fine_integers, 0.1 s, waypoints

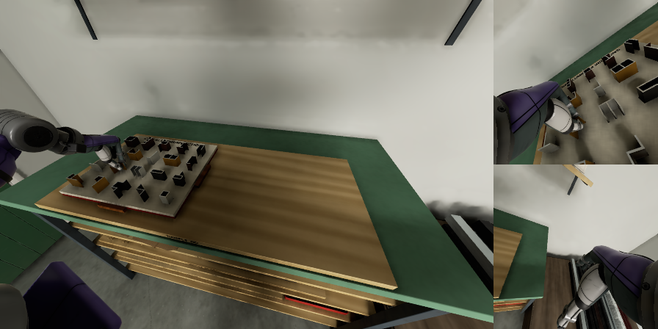R 369 -340 365, 0 0 -100, 97 -26 0, 96, tips 15 -12 123, 21 106 124, 4 106 125, -13 107 122. L 359 579 59, 8 5 -100, -93 -35 -10, 0, tips 15 -37 125, 17 -52 126, 6 -44 69, -10 -41 60. Base. Head 27 40. Camera 183 39 396, 68 35 -64, 45 -89 0
36941,-33990,36502,24907,19141,60,9600,1495,-1204,12306,2111,10565,12424,395,10633,12532,-1254,10668,12163,35878,57898,5867,-25109,17371,-641,0,1483,-3738,12525,1666,-5239,12582,649,-4358,6866,-980,-4121,6049,0,0,0,4720,6992

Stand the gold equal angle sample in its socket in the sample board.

36915,-34008,36529,24907,19141,61,9600,1492,-1200,12307,2112,10562,12425,393,10631,12533,-1256,10666,12164,35878,57898,6467,-25137,17349,-624,834,1483,-3139,12424,1457,-6350,12535,649,-4358,7224,-980,-4021,6407,-8,-10,1,4633,6830
